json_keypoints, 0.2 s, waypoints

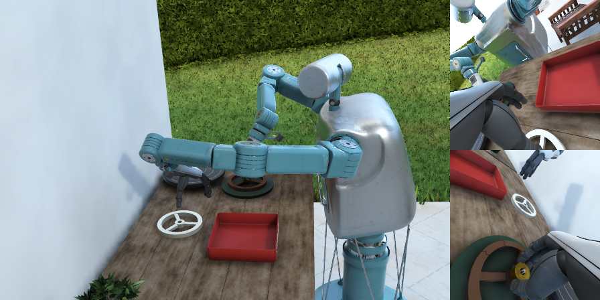R 450 -15 56, 1 -1 -100, 77 64 0, 24, tips 15 27 124, 24 66 125, 7 66 125. L 571 313 127, 0 0 -100, 72 70 0, 88, tips 15 5 125, 24 -98 125, 7 -99 125. Base. Camera 208 1506 800, 19 -90 -38, -98 -18 -6
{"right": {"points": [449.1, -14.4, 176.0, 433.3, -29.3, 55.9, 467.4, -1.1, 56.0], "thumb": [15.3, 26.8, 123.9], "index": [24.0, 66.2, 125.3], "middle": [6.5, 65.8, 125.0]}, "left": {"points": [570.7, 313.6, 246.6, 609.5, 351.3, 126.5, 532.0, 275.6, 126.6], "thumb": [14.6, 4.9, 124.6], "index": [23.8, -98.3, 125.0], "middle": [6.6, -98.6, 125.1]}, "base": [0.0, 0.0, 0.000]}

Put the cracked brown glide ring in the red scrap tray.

{"right": {"points": [449.7, -14.7, 176.4, 439.1, -24.3, 56.4, 461.8, -5.8, 56.4], "thumb": [15.4, 41.3, 120.4], "index": [22.5, 57.7, 123.3], "middle": [6.5, 60.8, 123.0]}, "left": {"points": [570.5, 313.5, 246.7, 609.3, 351.2, 126.7, 531.8, 275.6, 126.7], "thumb": [14.7, 4.8, 124.7], "index": [23.7, -98.5, 125.0], "middle": [6.5, -98.2, 124.8]}}
